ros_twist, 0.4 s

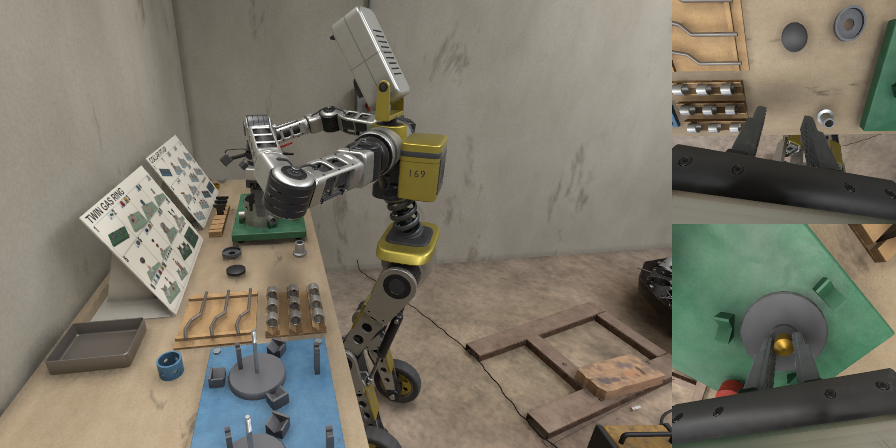R 568 -130 70, 0 0 -100, 100 -8 0, 21. L 291 310 205, 0 0 -100, 28 -96 0, 42. Base. Camera -228 1124 571, 33 -86 -40, -93 -36 1

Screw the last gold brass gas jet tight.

right_twist: {linear: {x: 0.000, y: 0.000, z: -0.001}, angular: {x: 0.00, y: 0.00, z: -1.06}}
right_gripper: {position: 0.036}
left_twist: {linear: {x: 0.000, y: 0.000, z: 0.000}, angular: {x: 0.00, y: 0.00, z: 0.00}}
left_gripper: {position: 0.042}
cmd_vel: {linear: {x: 0.000, y: 0.000}, angular: {z: 0.000}}
